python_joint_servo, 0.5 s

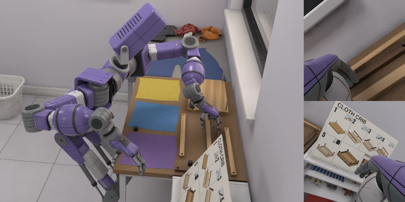R joints 118 119 -70 123 97 -66 6, 336 -466 203, 0 0 -100, 100 0 0, 96, tips 15 -12 123, 21 106 124, 4 106 125, -13 107 122. L joints -47 145 63 114 52 -74 105, 539 108 50, 0 0 -100, -97 -26 0, 40, tips 15 -20 125, 24 -74 126, 7 -74 126, -10 -40 66. Torso joints 368. Base. Camera 766 -1519 1209, -26 80 -53, 94 33 3
right.servo_j([2.053, 2.075, -1.227, 2.146, 1.692, -1.158, 0.101])
right.gripper.move(0.096)
right.move_thumb(0.015, -0.012, 0.123)
right.move_index(0.021, 0.106, 0.124)
right.move_middle(0.004, 0.106, 0.125)
right.move_ring(-0.013, 0.107, 0.122)
left.servo_j([-0.827, 2.535, 1.106, 1.993, 0.910, -1.290, 1.836])
left.gripper.move(0.040)
left.move_thumb(0.015, -0.020, 0.125)
left.move_index(0.024, -0.074, 0.126)
left.move_middle(0.007, -0.074, 0.126)
left.move_ring(-0.010, -0.040, 0.066)
torso.move(0.368)
base.move(0.000, 0.000, 0.000)

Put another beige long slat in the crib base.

left.servo_j([-0.845, 2.540, 1.096, 1.987, 0.887, -1.280, 1.850])
left.move_index(0.024, -0.075, 0.126)
left.move_middle(0.006, -0.074, 0.126)
